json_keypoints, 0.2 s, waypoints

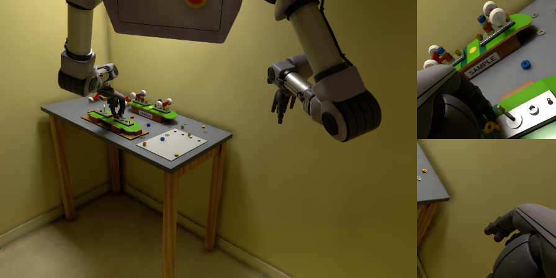R 306 -329 1006, 0 0 -100, 100 0 0, 96, tips 15 -12 123, 26 105 124, 5 106 125, -16 106 122, -40 102 103. L 524 365 847, -1 0 -100, -92 39 1, 14, tips 16 -32 124, 22 -61 126, 5 -60 125, -12 -41 57, -27 -38 53. Base. Camera -693 -130 1348, 90 4 -43, 9 -99 8
{"right": {"points": [306.3, -329.2, 1125.8, 248.1, -329.2, 1005.9, 364.1, -329.2, 1005.8], "thumb": [15.0, -12.0, 123.1], "index": [25.9, 105.4, 124.4], "middle": [5.0, 106.3, 125.3], "ring": [-16.1, 106.2, 121.7], "little": [-39.7, 102.0, 103.2]}, "left": {"points": [525.7, 364.9, 967.3, 509.0, 371.7, 847.4, 539.8, 358.5, 847.1], "thumb": [15.9, -31.8, 124.4], "index": [21.6, -60.6, 125.8], "middle": [5.0, -60.1, 125.4], "ring": [-11.6, -40.8, 57.4], "little": [-27.3, -38.3, 52.7]}, "base": [0.0, 0.0, 0.000]}

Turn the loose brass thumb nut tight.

{"right": {"points": [306.4, -329.3, 1125.9, 248.4, -329.3, 1005.9, 364.4, -329.3, 1005.9]}, "left": {"points": [526.1, 364.3, 967.3, 507.7, 362.5, 847.3, 543.7, 366.2, 847.2], "thumb": [14.9, -31.8, 124.4], "index": [21.6, -63.6, 125.8], "middle": [5.0, -62.1, 125.6], "ring": [-11.6, -39.9, 60.4], "little": [-27.3, -38.3, 55.7]}, "base": [0.0, -0.2, 0.000]}
